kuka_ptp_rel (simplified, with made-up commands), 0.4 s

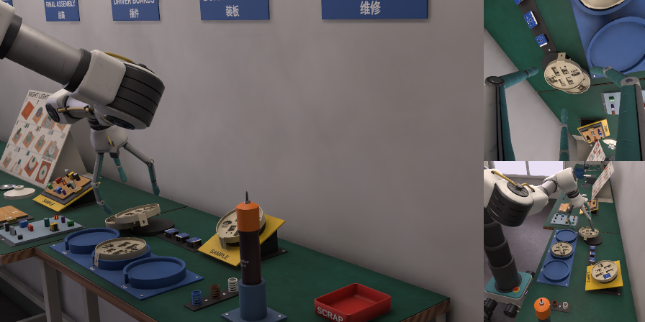R joints 59 15 -96 104 36 -73 -36, 519 150 886, 34 23 -91, -67 74 -6, 122, tips 0 -68 200, 59 34 200, -58 33 200. Torso joints 490. Camera -186 -1420 1344, 54 81 -23, 83 -56 -6

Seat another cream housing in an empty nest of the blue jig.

PTP_REL {A1 4.32, A2 -17.48, A3 -0.74, A4 -25.56, A5 17.98, A6 -10.65, A7 -10.44}
GRIP(122.7)
